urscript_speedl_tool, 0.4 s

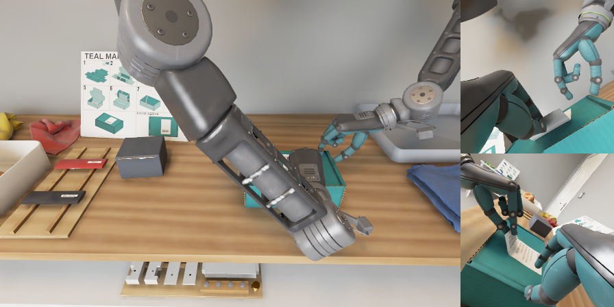R 248 374 550, -38 93 5, -92 -38 11, 18, tips 15 24 124, 15 70 125, 6 43 74, -10 40 67. L 160 370 486, 3 64 77, -3 77 -64, 0, tips 16 -40 124, 17 -51 126, 7 -45 64, -10 -43 57. Base. Camera 471, -1 55 83, 100 1 0

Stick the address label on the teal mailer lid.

speedl(in_tool([0.029, -0.043, 0.006, -0.66, 0.01, 0.01]), a=5) # right
rq_move(198) # right
set_thumb([0.001, -0.006, 0.000]) # right
set_index([0.000, 0.003, 0.000]) # right
set_middle([0.000, 0.000, 0.000]) # right
set_ring([0.000, 0.000, 0.000]) # right
speedl(in_tool([0.000, 0.000, 0.000, 0.00, 0.00, 0.00]), a=5) # left
rq_move(255) # left
set_thumb([0.000, 0.000, 0.000]) # left
set_index([0.000, 0.000, 0.000]) # left
set_middle([0.000, 0.000, 0.000]) # left
set_ring([0.000, 0.000, 0.000]) # left
set_base([0.000, 0.000, 0.000])
